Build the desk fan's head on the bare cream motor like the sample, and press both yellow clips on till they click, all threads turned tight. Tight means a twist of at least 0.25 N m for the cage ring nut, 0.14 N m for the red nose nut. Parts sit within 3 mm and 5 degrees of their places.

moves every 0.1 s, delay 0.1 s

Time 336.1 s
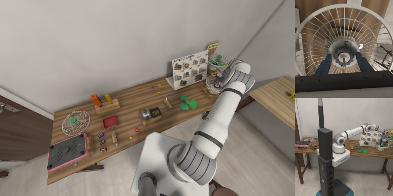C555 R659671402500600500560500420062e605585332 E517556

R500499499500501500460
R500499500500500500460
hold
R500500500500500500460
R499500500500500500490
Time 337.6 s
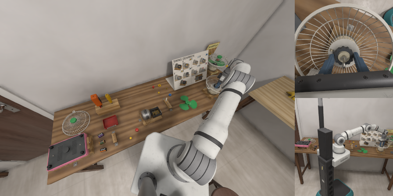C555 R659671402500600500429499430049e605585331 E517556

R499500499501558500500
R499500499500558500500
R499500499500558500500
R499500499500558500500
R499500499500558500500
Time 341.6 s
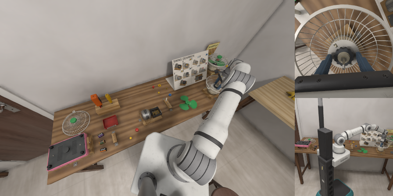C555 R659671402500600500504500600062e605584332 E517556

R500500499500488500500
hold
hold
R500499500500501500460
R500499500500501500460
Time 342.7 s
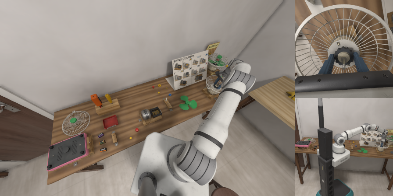C555 R659671402500600500489500599050e605584332 E517556

R500500500500544500500
R500500500500555500500
R500500500500558500500
R500500500500558500500
R500500499500558500500
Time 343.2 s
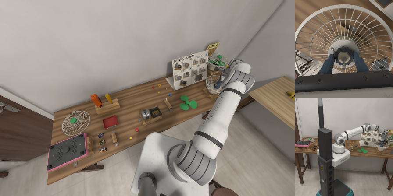C555 R659671402500600500557500582049e605585332 E517556

R499500499500558500500
R499500499500555500500
R499500499500536500500
hold
R499500499500504500500
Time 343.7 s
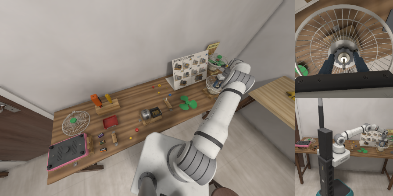C555 R659671402500600500600500506050e605585332 E517556

hold
hold
R499500499500502500513
hold
hold
hold
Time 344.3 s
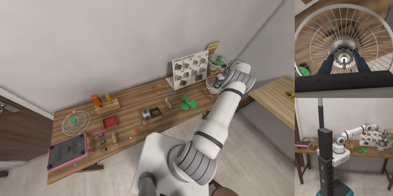C555 R659671402500600500600500504058e605584332 E517556

hold
hold
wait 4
R500484499
R500468499500500500494
R498460499501498500500
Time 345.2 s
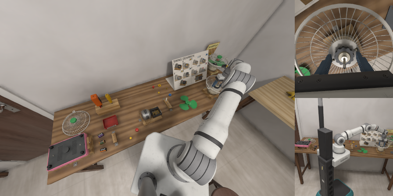C555 R659670402500600500600500503063e605583331 E517556

R494464498501494500500
R485469495502488499500
R474473490503482498500
R461478487504475497500
R453485485504468497500
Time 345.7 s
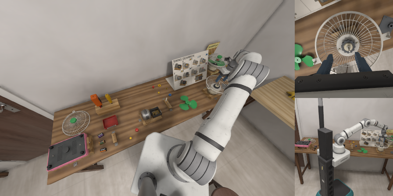C555 R653652400501600503598498519057e600566326 E517556

R447497483505464496500
R444509481507462495500
R443519479509463496500
R444524478510468497500
R447524480512480499500
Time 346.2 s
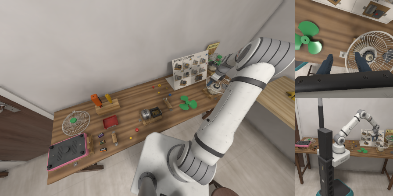C555 R627652392503599517569486571057e585541316 E517556

R452521484514493501500
R464517487513506503500
R476514488511516504500
R484512487507522506500
R486511485504524508500
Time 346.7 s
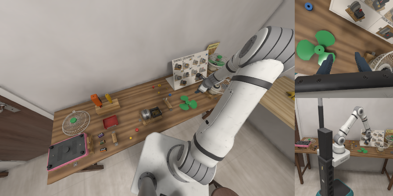C555 R605662383501592538564470571057e577534311 E517556

R483511484502525511500
R480513483501526514500
R479514482501527515500
R482514482500529514500
R487516480499530512500
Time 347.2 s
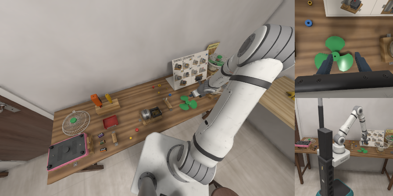C555 R597668374502591541593483534057e575533310 E517556

R491517480498530510500
R495517483497525508500
R498515490497518506500
R500514497499510503500
R502513503
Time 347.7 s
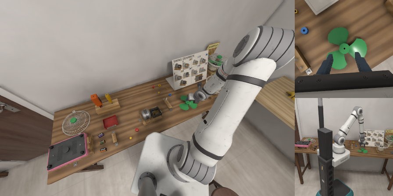C555 R592677366504593536599500489057e575535313 E517556

R501509503
R501503502
hold
hold
R500511505
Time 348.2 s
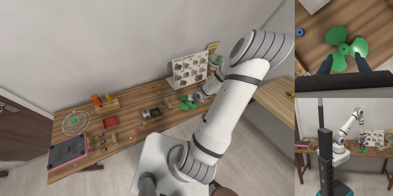C555 R593680367505593536599500486057e576538316 E517556

R501523509500501500500
R502528511
R502524510
R501519507
R500514506
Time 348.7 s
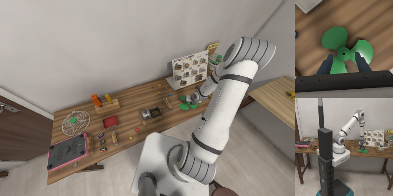C555 R593690370505593535599500485057e579546324 E517556

R500508504
hold
hold
R500500499500500500460
R500500500500500500460
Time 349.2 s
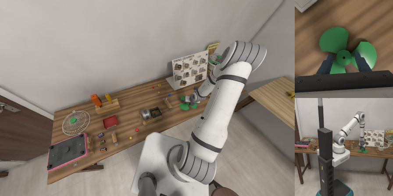C555 R593694372505593536599500485057e579550327 E517556

R500499500500500500460
R500499500500500500460
R500500500500500500460
R500500499500500500490
R500500500500500500490
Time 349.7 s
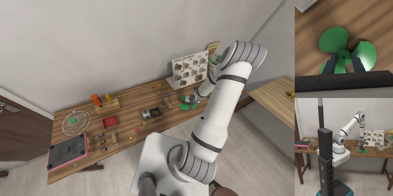C555 R593694372505593536599500485038e579550327 E517556

R500500500500500500490
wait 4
R500489500
R500478500
R499473502501499500500
R498476505503497501500
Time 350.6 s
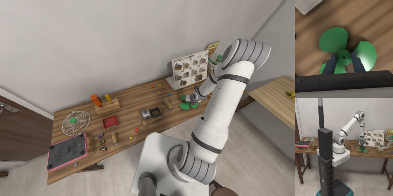C555 R593690372505593536599500485038e578546324 E517556

R501475507503496501500
R505471506503495501500
R509468505503495499500
R512468505502495498500
R515469505502495497500
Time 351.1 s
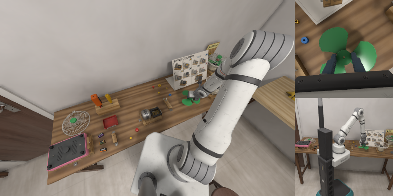C555 R595676375502591541600501492038e576537316 E517556

R516470505502494497500
R513469506502493499500
R510467508501491501500
R515464507499489502500
R523462505497487501500
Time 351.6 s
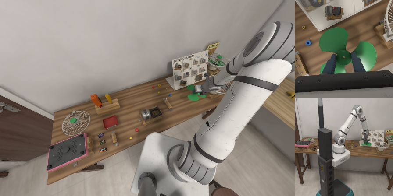C555 R602659378499590544600499504038e576530306 E517556

R537464508495485500500
R548467513494484499500
R555478520495484498500
R557487526497485498500
R557497529499485499500
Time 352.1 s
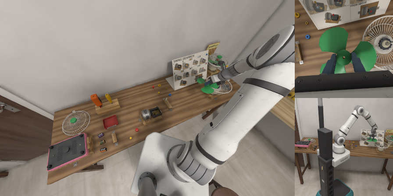C555 R621642385489593535596500530038e583532304 E517556

R557503530500486499500
R555508528500487499500
R550509526501489500500
R541509520501492500500
R532510514501495499500
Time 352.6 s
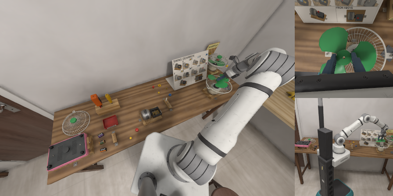C555 R649644399481594530586501552038e602555316 E517556

R519514508
R509517503500499499500
R503512501500499500500
hold
hold
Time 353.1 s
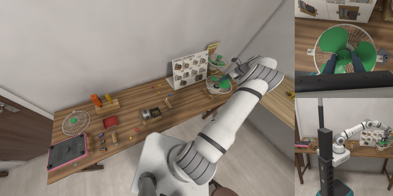C555 R659651403480594529583500556038e609569321 E517556

hold
R500504499501502500500
R500509499501503501500
R500511499
R500511500
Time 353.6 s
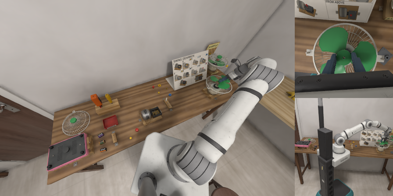C555 R659653403480593530584500555038e609569321 E517556

R500513500
R499515500
R499514500
hold
hold
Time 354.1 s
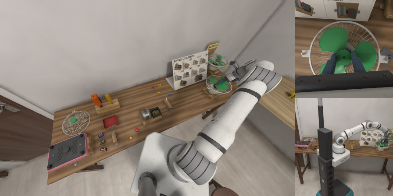C555 R659658403480593531584500554038e610571321 E517556

hold
R499510499
R499516499
R499519500
R499518500
